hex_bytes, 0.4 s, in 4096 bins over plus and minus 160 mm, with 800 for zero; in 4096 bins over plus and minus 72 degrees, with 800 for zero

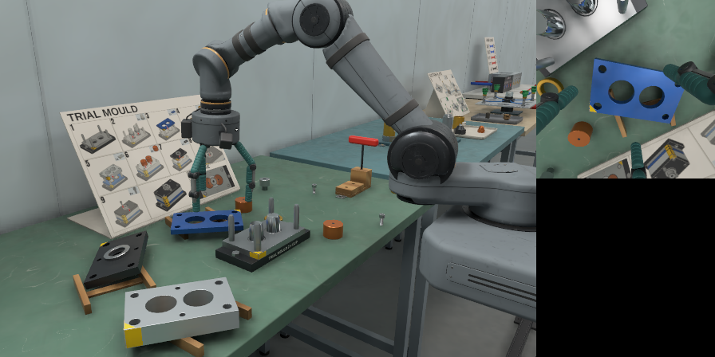R -118 337 915, -4 100 3, -47 1 -88, 128. Base. Camera 411, 0 30 95, 100 1 0

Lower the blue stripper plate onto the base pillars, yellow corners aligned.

7EE7F78D37F584A768000800800800
